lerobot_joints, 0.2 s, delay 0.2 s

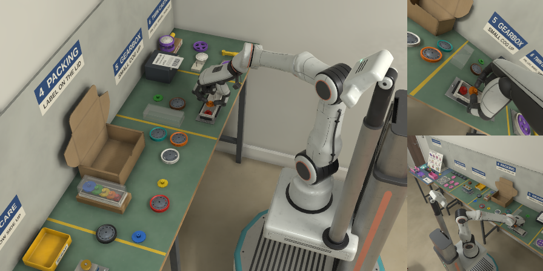R joints 37 -7 122 28 44 -74, 512 -208 38, 5 1 -100, 100 0 5, 11, tips 24 43 155, 25 87 157, 9 64 89, -15 61 80, -31 60 72. Torso joints 288. Base. Camera 43 1178 1380, 23 -65 -72, -94 -33 -1
{"j1.pos": 37.1, "j2.pos": -6.9, "j3.pos": 122.4, "j4.pos": 27.8, "j5.pos": 44.1, "j6.pos": -74.0, "grip.pos": 8, "thumb_x.pos": 24.2, "thumb_y.pos": 43.1, "thumb_z.pos": 155.0, "index_x.pos": 24.8, "index_y.pos": 87.5, "index_z.pos": 156.8, "middle_x.pos": 9.2, "middle_y.pos": 63.6, "middle_z.pos": 88.8, "ring_x.pos": -14.8, "ring_y.pos": 61.1, "ring_z.pos": 79.5, "little_x.pos": -31.3, "little_y.pos": 59.6, "little_z.pos": 72.4, "t1.pos": 288.0, "forward.pos": 0.0, "left.pos": 0.0, "turn_left.pos": 0.0}

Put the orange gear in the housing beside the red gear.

{"j1.pos": 36.8, "j2.pos": -7.2, "j3.pos": 122.7, "j4.pos": 27.7, "j5.pos": 43.8, "j6.pos": -73.6, "grip.pos": 0, "thumb_x.pos": 25.4, "thumb_y.pos": 54.2, "thumb_z.pos": 150.8, "index_x.pos": 27.3, "index_y.pos": 76.7, "index_z.pos": 151.7, "middle_x.pos": 9.2, "middle_y.pos": 63.6, "middle_z.pos": 88.7, "ring_x.pos": -15.1, "ring_y.pos": 61.6, "ring_z.pos": 79.1, "little_x.pos": -30.7, "little_y.pos": 59.5, "little_z.pos": 72.4, "t1.pos": 288.0, "forward.pos": -0.1, "left.pos": 0.1, "turn_left.pos": 0.0}
